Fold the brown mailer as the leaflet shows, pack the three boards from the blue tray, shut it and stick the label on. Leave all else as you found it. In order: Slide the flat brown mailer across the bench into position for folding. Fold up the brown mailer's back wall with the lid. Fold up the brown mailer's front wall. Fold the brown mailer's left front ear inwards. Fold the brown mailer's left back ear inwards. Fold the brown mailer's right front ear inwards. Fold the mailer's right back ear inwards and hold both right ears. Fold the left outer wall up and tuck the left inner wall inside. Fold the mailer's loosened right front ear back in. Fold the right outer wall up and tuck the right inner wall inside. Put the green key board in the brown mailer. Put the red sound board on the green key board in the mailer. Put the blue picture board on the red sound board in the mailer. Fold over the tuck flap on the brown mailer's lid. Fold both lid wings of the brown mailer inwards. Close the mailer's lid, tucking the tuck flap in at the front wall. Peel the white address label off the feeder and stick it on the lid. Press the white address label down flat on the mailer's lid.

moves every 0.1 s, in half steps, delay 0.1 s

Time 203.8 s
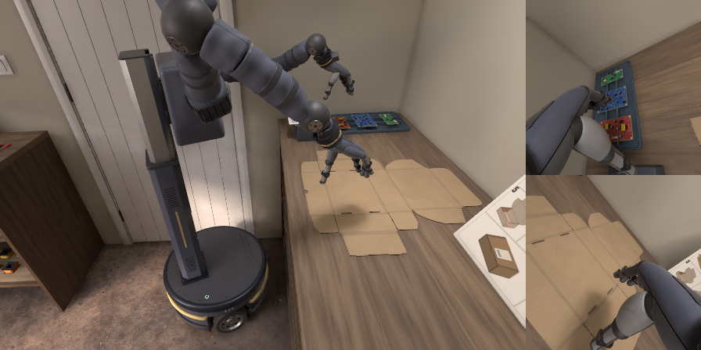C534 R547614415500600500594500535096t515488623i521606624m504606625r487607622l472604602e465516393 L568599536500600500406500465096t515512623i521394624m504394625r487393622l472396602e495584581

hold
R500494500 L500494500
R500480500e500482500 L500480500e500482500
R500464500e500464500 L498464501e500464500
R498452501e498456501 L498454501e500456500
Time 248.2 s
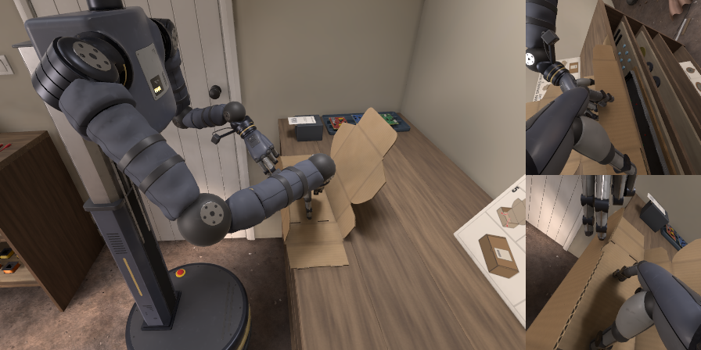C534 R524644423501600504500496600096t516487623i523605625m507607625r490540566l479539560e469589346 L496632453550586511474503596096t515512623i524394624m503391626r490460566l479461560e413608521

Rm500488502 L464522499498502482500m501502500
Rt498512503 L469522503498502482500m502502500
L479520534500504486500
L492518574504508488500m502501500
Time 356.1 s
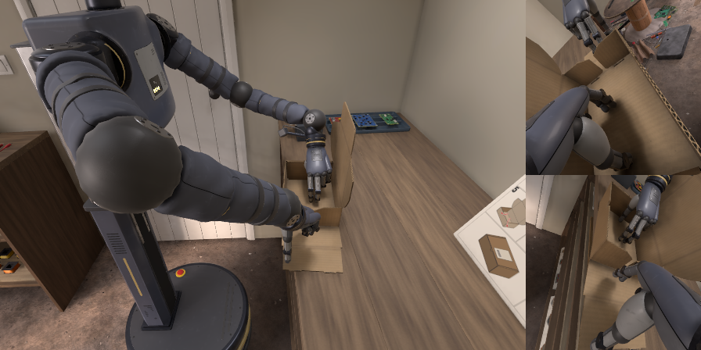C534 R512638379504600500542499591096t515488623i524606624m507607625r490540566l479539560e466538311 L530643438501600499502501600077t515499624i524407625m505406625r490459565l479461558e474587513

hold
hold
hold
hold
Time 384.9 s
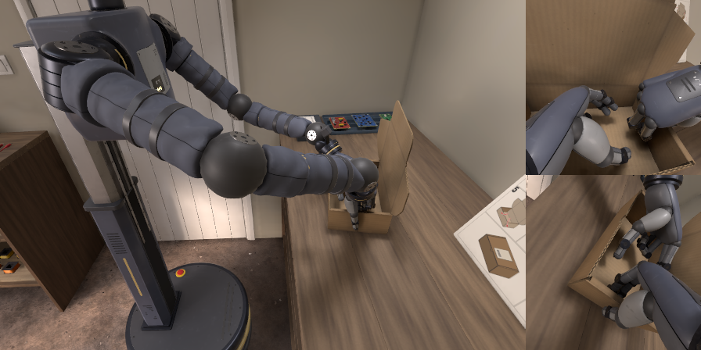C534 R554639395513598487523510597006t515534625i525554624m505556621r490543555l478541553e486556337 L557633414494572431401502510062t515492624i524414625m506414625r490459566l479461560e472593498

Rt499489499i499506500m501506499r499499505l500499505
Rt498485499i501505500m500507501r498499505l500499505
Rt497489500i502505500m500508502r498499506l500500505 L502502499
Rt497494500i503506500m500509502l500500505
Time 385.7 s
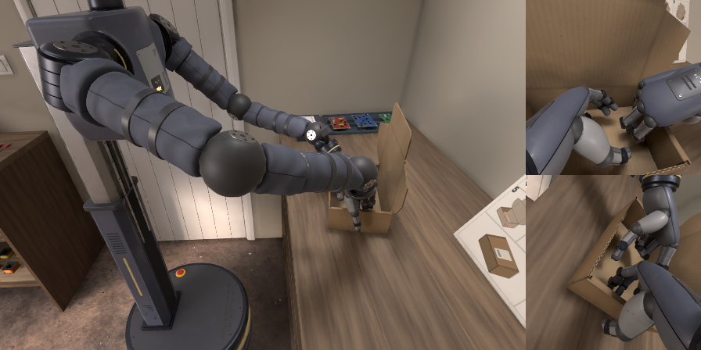C534 R554638396514598487523510597039t509516624i527568624m506572622r487543560l477540564e486556337 L557632414495572431401503510062t515492624i524414625m506414625r490459566l479461560e472593498

Rr502500506l501502505
Rt506505501i496503502m500501503r503497506l501499495 Lt500504500i500496500m500496500
Rt506505500i496502501m500503503r502497505l501498491 L506504498t500506500i500494500m500494500
R500510493t505511499i496497500m500500501r501498503l501498492 L508500497
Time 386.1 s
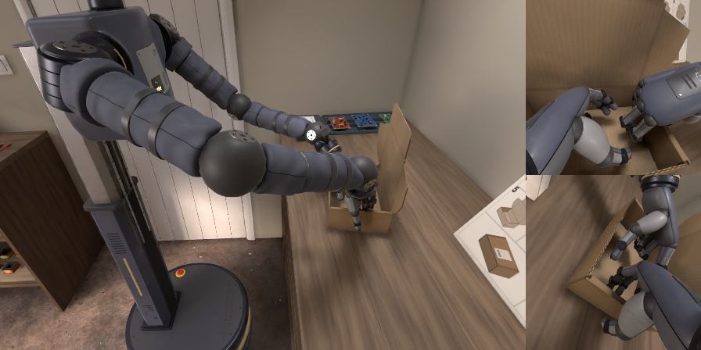C534 R554638396514598487523509597039t512519624i526572625m506574624r489542561l478540565e486555337 L557633414495572431401503510066t515494625i524412626m506412625r490459566l479461560e472593498

R498482494t503516497i498493499m500494499r501500500l501500496 L507468496
R500450496t501512498m500494499r500501498l501501497 L504434500503500501500
R502424499t500494501i501504501m500500501r500499503l501500500 L498418520506500501500
R497418499t499487502i501506501r500498504 L491420541507500503500
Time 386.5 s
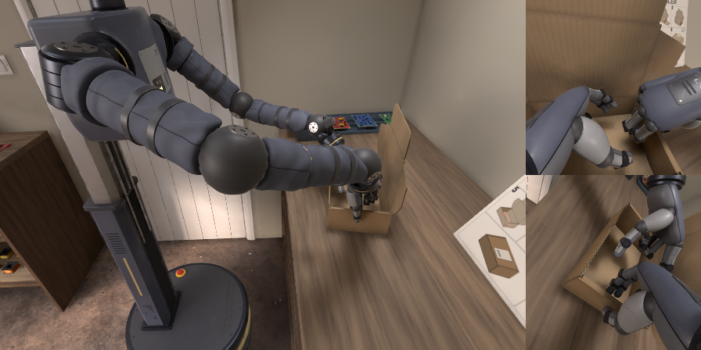C534 R554629395513598487523510597022t516531622i523567625m506570624r490541561l479540558e486550334 L558621415494573432401502510074t515498624i524409626m506409625r490459566l479461560e474591501

R490418499t499489502r500499505 L487442572512500504500
R483420492t500496501 L487464596518500505500e500474575
R469428477 L486476606519502507500
R452436464 L485480607520502509500
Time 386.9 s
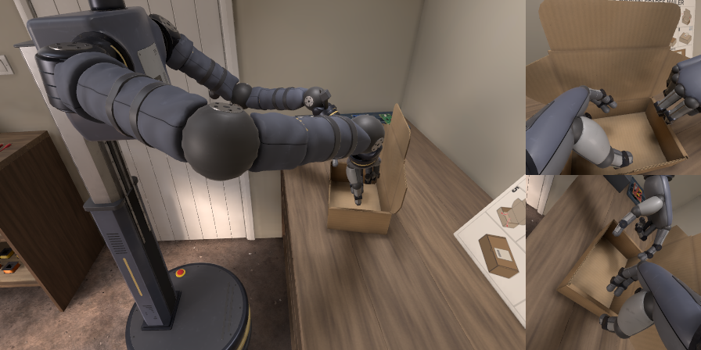C534 R551613394513598487523510597036t515521624i524572625m506573625r490540566l479539560e484543329 L556612431493579439400498510074t515498624i524409626m506409625r490459566l479461560e474588512

R441438459 L483480608520502509500
R442442464 L483478608519502507500
R465466477 L480478607519500507500
R489490493 L479478605520500509500
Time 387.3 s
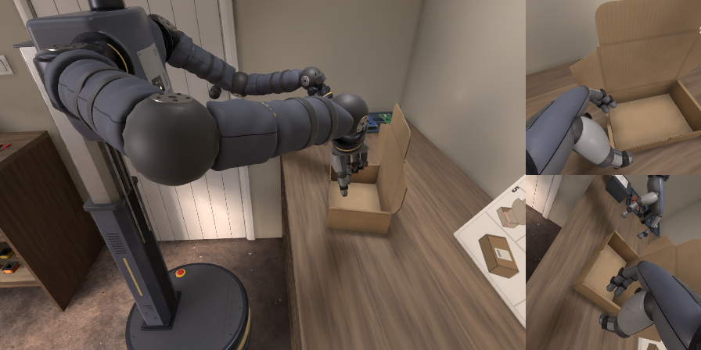C534 R539600385513598487523509597036t515521625i524572625m506573625r490540566l479539560e473534316 L551607458487587453401490509074t515498624i524409626m506409625r490459566l479461560e470580531

L471474601521502511500
L458466590523502509500
L436456571524500508500
L420450553525500510500e476454553
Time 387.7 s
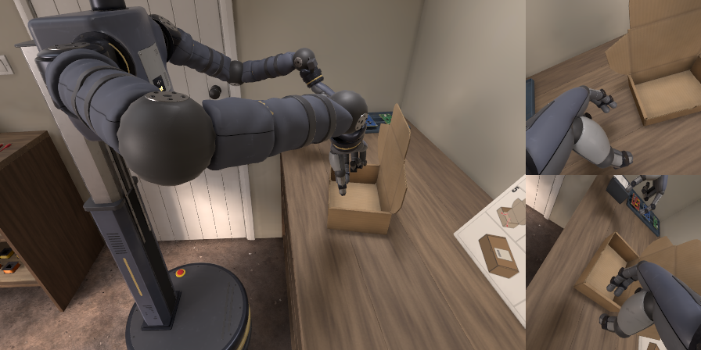C534 R539601386512598487523510597036t515521625i524572625m506573625r490540566l479539560e473534316 L544602477482592466402483507074t515498624i524409626m506409625r490459566l479461560e466574541

L411448539525502510500
L410446533524502511500
L409448532524500511500
L408448530524500511500
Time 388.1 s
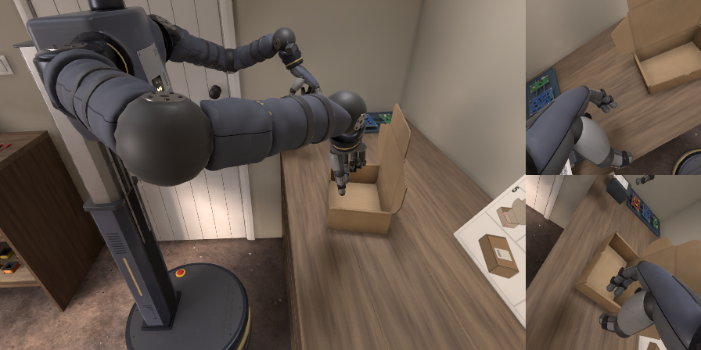C534 R539600386512598487523510597036t515521625i524572625m506573625r490540566l479539560e473534316 L522589487475596485403475503074t515498624i524409626m506409625r490459566l479461560e460562553

L408448530524502511500
L414450528523502509500
L447470517514502508500
L482490505
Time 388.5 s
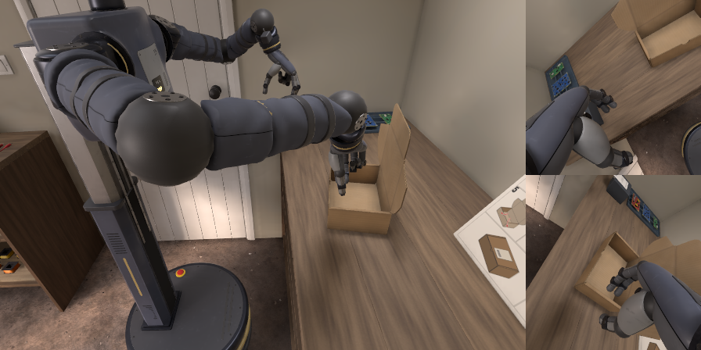C534 R539600386512598487523510597036t515521625i524572625m506573625r490540566l479539560e473534316 L504579493470595500405470499074t515498624i524409626m506409625r490459566l479461560e457556558

hold
hold
L502500499500500500500
hold
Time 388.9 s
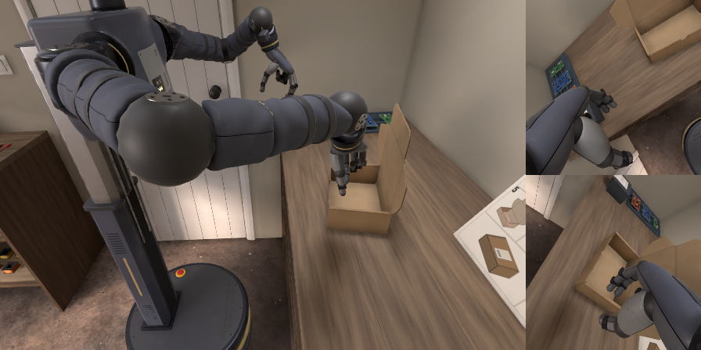C534 R539601386512598487523510597036t515521625i524572625m506573625r490540566l479539560e473534316 L504579493469595500405469500074t515498624i524409626m506409625r490459566l479461560e457556558

R497498499
R494498499
R494498499
hold
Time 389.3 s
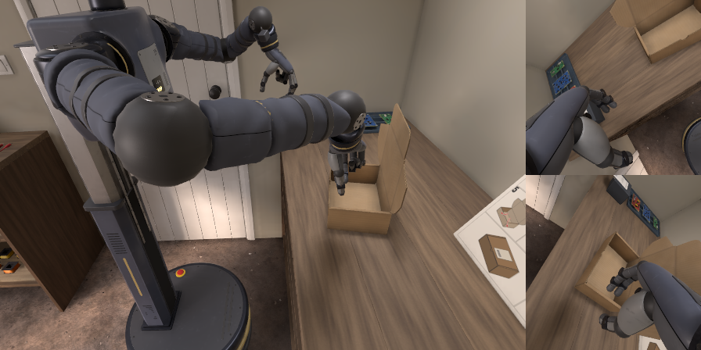C534 R538600385512598487523510597036t515521625i524572625m506573625r490540566l479539560e472534315 L504579493469595500405469500074t515498624i524409626m506409625r490459566l479461560e457556558

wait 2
R501498502
R498498508504500500500
R496494519512498500500
R491490531521498499500
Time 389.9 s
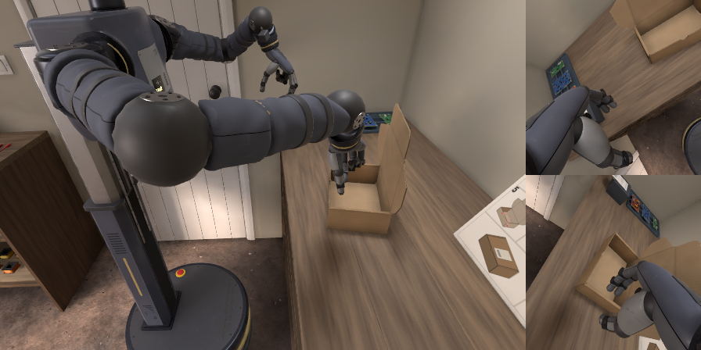C534 R538600387513599490523507597036t515521625i524572625m506573625r490540566l479539560e472535315 L504579493469595500405469500074t515498624i524409626m506409625r490459566l479461560e457556558

R492486543528498496500
R492476550535498495500
R492468555542500495500
R494456554548506493500
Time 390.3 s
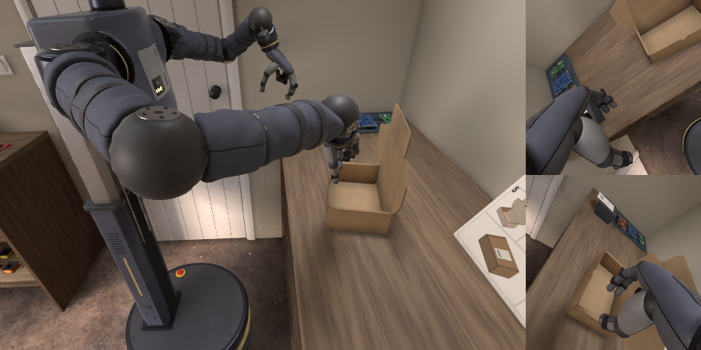C534 R536596396515599508521489597036t515521625i524572625m506573625r490540566l479539560e471538314 L504579493469595500405469500074t515498624i524409626m506409625r490459566l479461560e457556558

R498446549551510491500
R506436539554516487500
R514428522555524486500e465536482
R521424503555530489500e462534481
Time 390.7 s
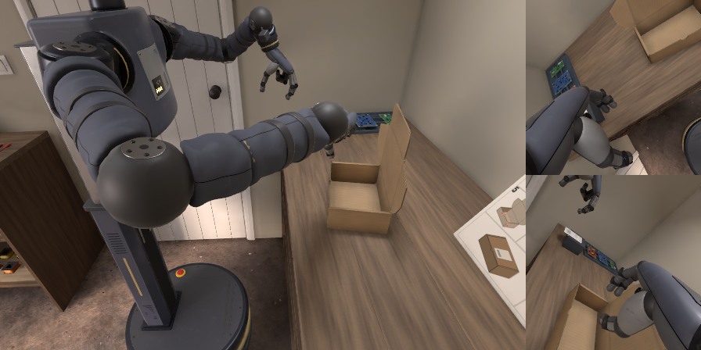C534 R537584408524587542526452584036t515521625i524572625m506573625r490540566l479539560e466546311 L504579493469595500405469500074t515498624i524409626m506409625r490459566l479461560e457556558

R529426479551538491500e458536482
R534434457546546495500e453538482
R537446434539552499500
R534466415532556506500e448526481
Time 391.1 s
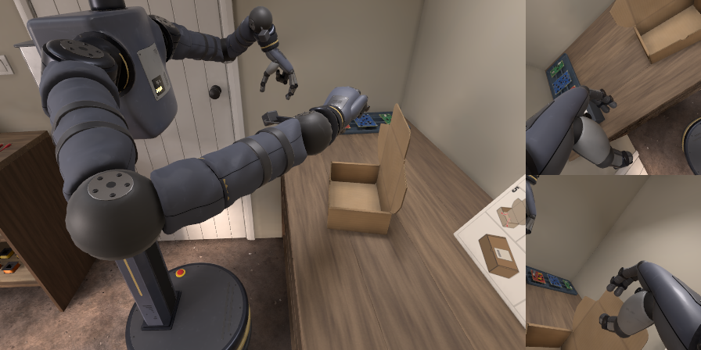C534 R544567405544565562541424551036t515521625i524572625m506573625r490540566l479539560e457553307 L504579493469595500405469500074t515498624i524409626m506409625r490459566l479461560e457556558

R525486401523560514500e445520480
R515508393514558522500e444518483
R500532391505554530500e445512485
R483546397497550537500e447504484
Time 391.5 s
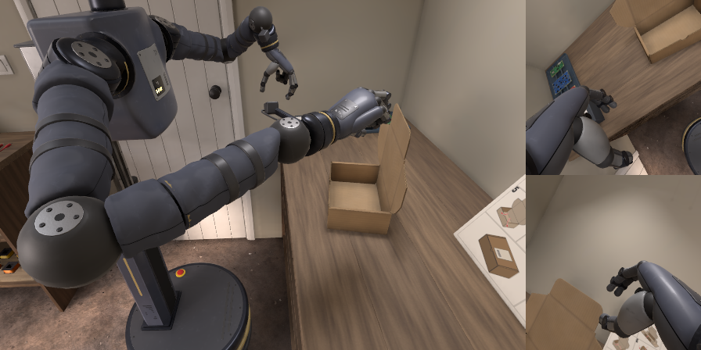C534 R550564380563562547565425511036t515521625i524572625m506573625r490540566l479539560e442557302 L504579493469595500405469500074t515498624i524409626m506409625r490459566l479461560e457556558

R467552403497546544500e450496484
R458540411501544547500e458490486
R450526420505542549500e468488490
R438520432505536549500e471486492
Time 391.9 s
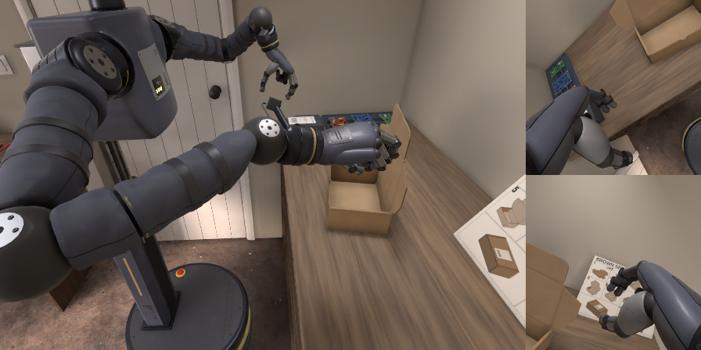C534 R542575359552581527585450484036t515521625i524572625m506573625r490540566l479539560e432556299 L504579493469595500405469500074t515498624i524409626m506409625r490459566l479461560e457556558

R428520446503530550500e473484491
R419518459500524549500e480484494
R415514471499518548500e482484495
R413510479497512547500e484484493
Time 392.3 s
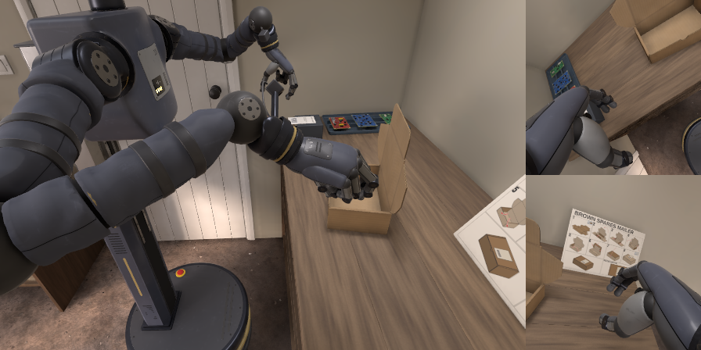C534 R525579348525595520592483464036t515521625i524572625m506573625r490540566l479539560e426552297 L504579493469595500405469500074t515498624i524409626m506409625r490459566l479461560e457556558

R412506484496508545500e487484494
R417502488496504543500e490484495
R422500492496502538500e490488495
R429496493494500532500e491488496
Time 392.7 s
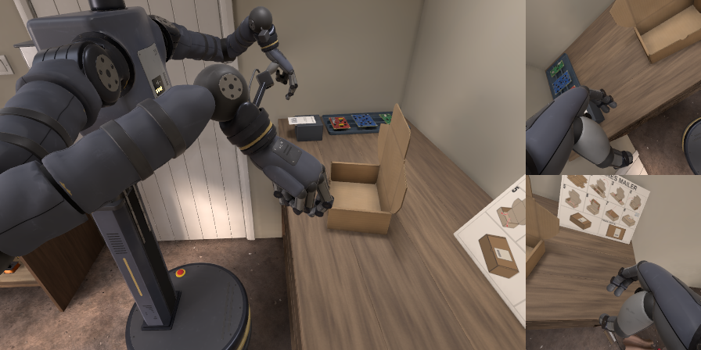C534 R505580345495598517591512460036t515521625i524572625m506573625r490540566l479539560e424549296 L504579493469595500405469500074t515498624i524409626m506409625r490459566l479461560e457556558

R437494495494498528500
R450494496496498524500
R463496497497498518500
R475496497499498513500
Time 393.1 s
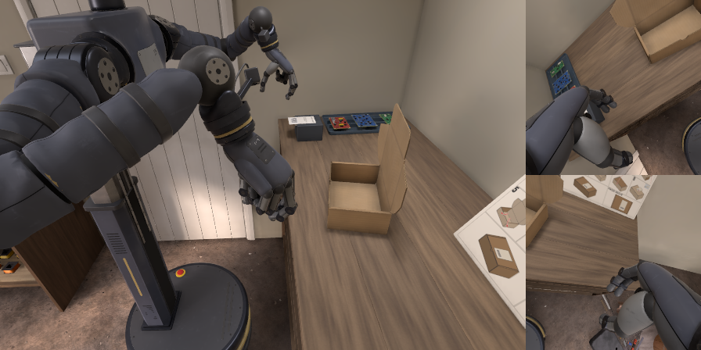C534 R492579344476596514587528460036t515521625i524572625m506573625r490540566l479539560e422547296 L504579493469595500405469500074t515498624i524409626m506409625r490459566l479461560e457556558

R487498499
R496500500499500503500
hold
hold
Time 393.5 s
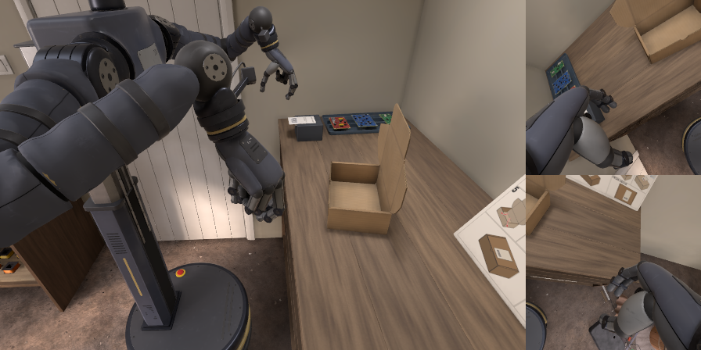C534 R489579344472595513586531460036t515521625i524572625m506573625r490540566l479539560e422546296 L504579493469595500405469500074t515498624i524409626m506409625r490459566l479461560e457556558

hold
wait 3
R502500499
hold
R500500500
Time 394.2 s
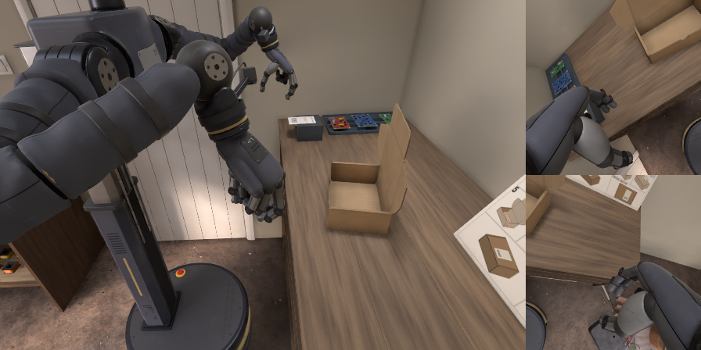C534 R490579343472595513586531460036t515521625i524572625m506573625r490540566l479539560e422546296 L504579493469595500405469500074t515498624i524409626m506409625r490459566l479461560e457556558

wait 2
R500506500 L500506500
R500518500e499514498 L500516500e500514500
R500530500e499530498 L498530501e501530502
R500542500e500544500 L498544501e500544500
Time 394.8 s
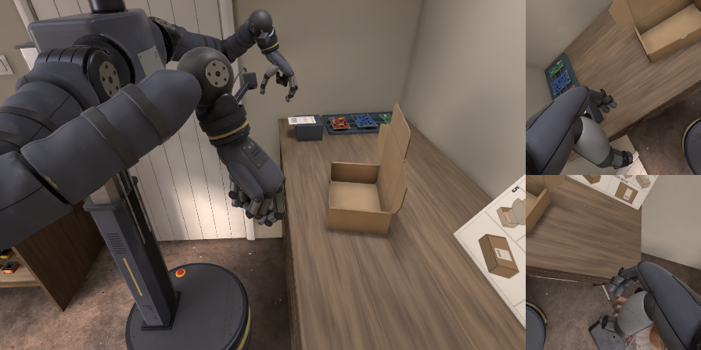C534 R489582344472595513586531460036t515521625i524572625m506573625r490540566l479539560e422547296 L504582493469595500405469500074t515498624i524409626m506409625r490459566l479461560e457557558

R500552500e498552501 L500552500e497548499
R500554500e497552502 L500554500e496546500
R500542500e498542501 L500544500e498540501
R498536501e500538500 L500536500e500536500
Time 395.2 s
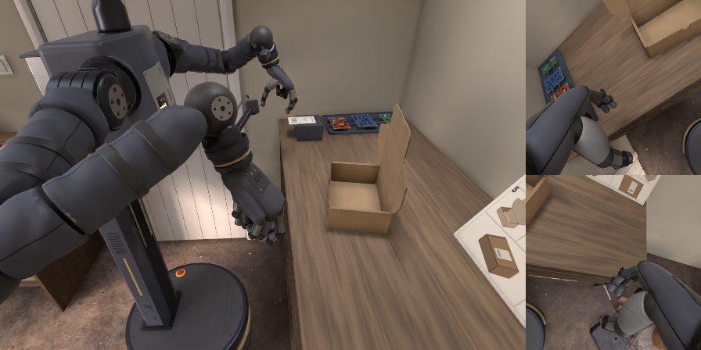C534 R490594343472595513586531460036t515521625i524572625m506573625r490540566l479539560e422560296 L504594493469595500405469500074t515498624i524409626m506409625r490459566l479461560e456569558

R500536500e500538500 L500536500e500536500
R500536500e500536500 L500534500e502536499
R500536500e500536500 L500536500e500536500
R500536500e500536500 L500536500e500536500
